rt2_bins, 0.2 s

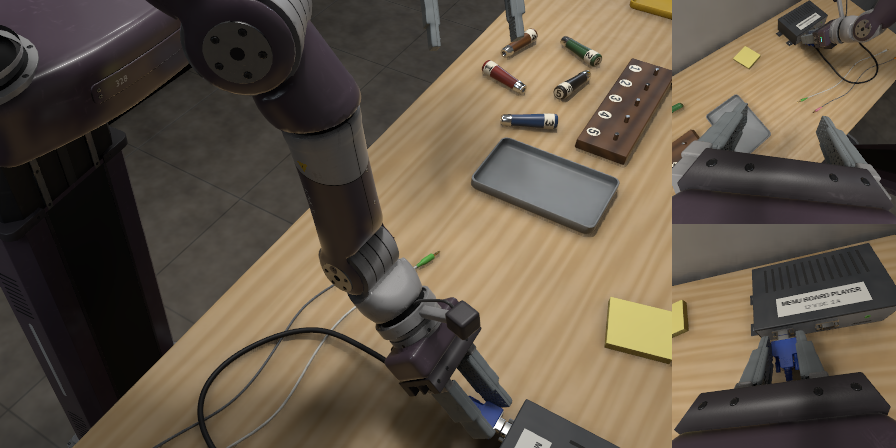R 548 -76 42, 74 -8 -66, -11 -99 -1, 33. L 373 289 257, 42 -54 -73, -83 -56 -6, 94. Camera 587 -505 733, -32 62 -71, 89 46 0

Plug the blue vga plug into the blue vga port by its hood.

0 131 128 128 128 128 128 255 128 128 128 128 128 128 0
